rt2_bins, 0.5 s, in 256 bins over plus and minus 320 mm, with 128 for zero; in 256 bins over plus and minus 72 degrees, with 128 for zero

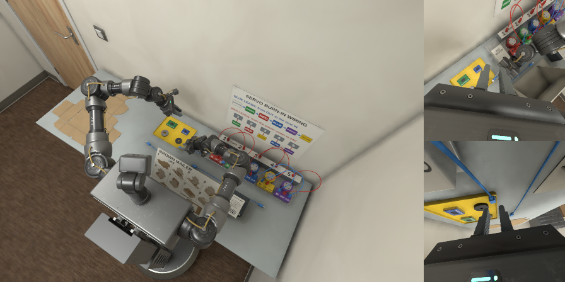R 501 139 58, -9 66 -74, -99 -13 0, 21. L 546 182 351, 37 -44 -82, -77 -64 0, 21. Base. Camera -38 -296 1404, 44 20 -88, 51 -86 6

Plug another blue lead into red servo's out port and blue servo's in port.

0 128 132 121 129 128 129 207 128 128 128 128 128 128 207 128 128 128
